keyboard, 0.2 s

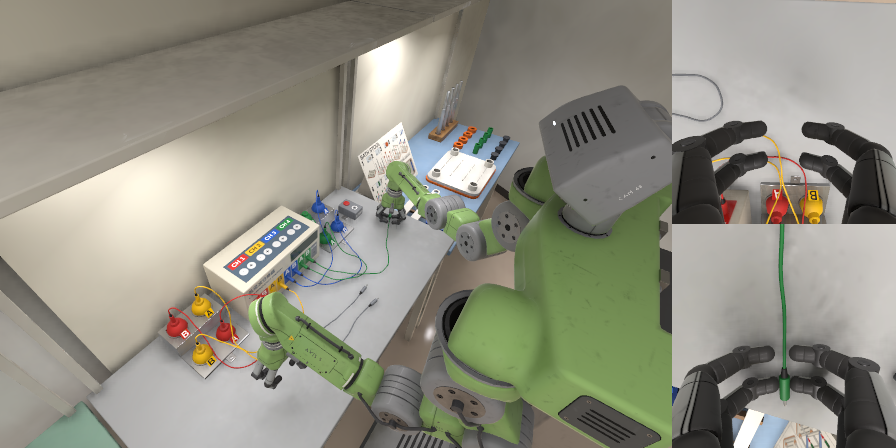R 259 980 1081, 0 100 0, -98 0 20, 13, tips 19 -16 130, 18 13 130, -18 13 130, -18 -13 130. L -116 877 393, 0 100 0, -57 0 -82, 33, tips 18 25 131, 18 -25 130, -18 -25 130, -18 25 130. Base. Camera 977, 2 68 73, 100 -3 0

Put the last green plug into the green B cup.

R> x6 thumb 0 2 0 index 0 -2 0 middle 0 2 1 ring 0 -2 1 L> x1
